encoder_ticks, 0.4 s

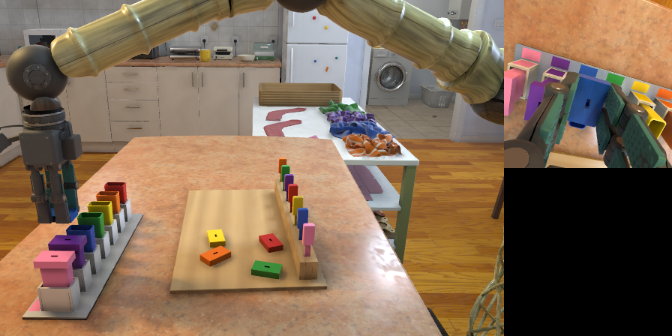R joints 122 28 1 53 -17 -68 24, 909 -617 128, 0 0 -100, -66 -75 0, 30. Torso joints 648. Base. Camera 1112 126 454, -62 -71 -34, -76 66 1
3441,2369,2055,2646,1857,1280,2318,30,648,0,0,2048

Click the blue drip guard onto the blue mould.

3451,2391,2070,2664,1873,1280,2305,0,648,0,0,2048
